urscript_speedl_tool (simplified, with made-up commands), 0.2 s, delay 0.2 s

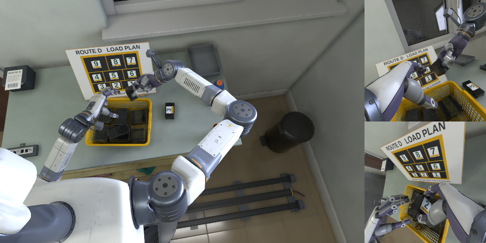R -207 844 459, -74 36 -57, -25 64 72, 43, tips 15 17 124, 23 76 126, 7 76 125, -10 42 56, -22 42 51. L -282 854 406, 46 82 34, -1 39 -92, 90, tips 15 6 125, 24 -99 125, 6 -99 125, -10 -40 66, -21 -39 60. Base. Camera 1052, 1 93 36, 100 -1 0

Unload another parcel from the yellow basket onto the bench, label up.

right: speedl(in_tool([-0.076, 0.053, -0.042, -0.36, -0.65, -0.11]), a=5)
right: rq_move(180)
right: set_thumb([0.000, 0.000, 0.000])
right: set_index([0.000, 0.000, 0.000])
right: set_middle([0.000, 0.000, 0.000])
right: set_ring([0.000, 0.000, 0.000])
right: set_little([0.000, 0.000, 0.000])
left: speedl(in_tool([0.019, 0.026, 0.119, -0.32, -0.59, -0.20]), a=5)
left: rq_move(17)
left: set_thumb([0.000, 0.000, 0.000])
left: set_index([0.000, 0.000, 0.000])
left: set_middle([0.000, 0.000, 0.000])
left: set_ring([0.000, 0.000, 0.000])
left: set_little([0.000, 0.000, 0.000])
set_base([0.000, 0.000, 0.00])
